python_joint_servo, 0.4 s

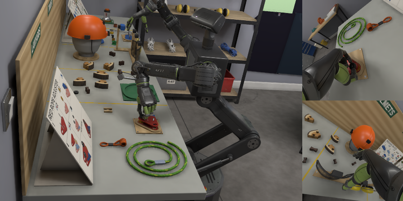R joints 123 67 -74 113 -89 104 -130, 395 -304 1080, 0 1 -100, 100 -9 0, 96, tips 15 -12 123, 21 106 124, 4 106 125, -13 107 122, -28 104 102. L joints 137 63 -138 104 86 -110 140, 394 460 886, 0 -2 -100, 36 -93 2, 9, tips 17 -32 107, 17 -68 107, 6 -43 74, -10 -40 66, -21 -39 59. Torso joints 260. Base. Camera 569 1849 1659, -13 -89 -44, -99 9 12
right.servo_j([2.142, 1.174, -1.293, 1.978, -1.549, 1.809, -2.264])
right.gripper.move(0.096)
right.move_thumb(0.015, -0.012, 0.123)
right.move_index(0.021, 0.106, 0.124)
right.move_middle(0.004, 0.106, 0.125)
right.move_ring(-0.013, 0.107, 0.122)
right.move_little(-0.028, 0.104, 0.102)
left.servo_j([2.383, 1.094, -2.408, 1.811, 1.497, -1.914, 2.435])
left.gripper.move(0.009)
left.move_thumb(0.017, -0.032, 0.107)
left.move_index(0.017, -0.068, 0.107)
left.move_middle(0.006, -0.043, 0.074)
left.move_ring(-0.010, -0.040, 0.066)
left.move_little(-0.021, -0.039, 0.059)
torso.move(0.260)
base.move(0.000, 0.000, 0.000)

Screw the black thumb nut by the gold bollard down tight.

right.servo_j([2.143, 1.172, -1.293, 1.976, -1.550, 1.810, -2.264])
left.servo_j([2.404, 1.477, -2.220, 2.095, 1.094, -1.716, 1.567])
left.gripper.move(0.000)
left.move_thumb(0.020, -0.052, 0.095)
left.move_index(0.021, -0.047, 0.096)
left.move_middle(0.006, -0.043, 0.071)
left.move_ring(-0.010, -0.040, 0.063)
left.move_little(-0.021, -0.039, 0.056)
